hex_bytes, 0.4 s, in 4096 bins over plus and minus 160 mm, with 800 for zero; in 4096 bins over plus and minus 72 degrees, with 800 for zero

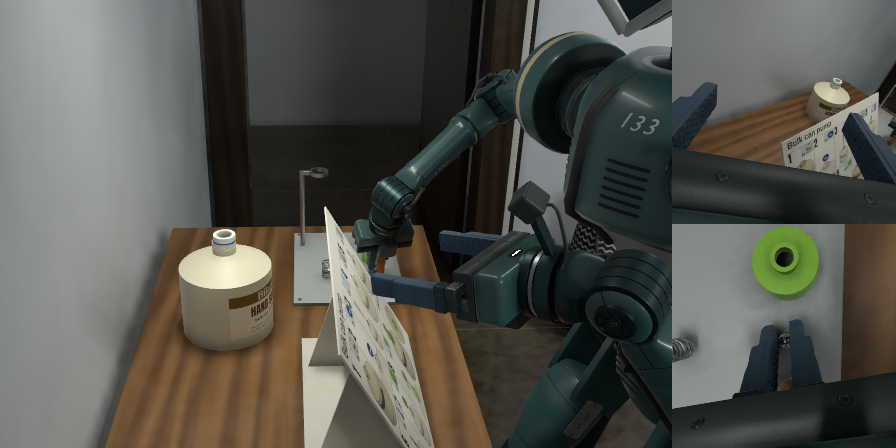R 89 795 1442, -10 89 44, 97 -2 25, 12. L 86 385 698, -77 19 61, 63 2 78, 110. Base. Camera 821, 0 44 90, 100 -1 0

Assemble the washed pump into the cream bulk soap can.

89C77167C8208007C1EBC800800800800800800000800800800
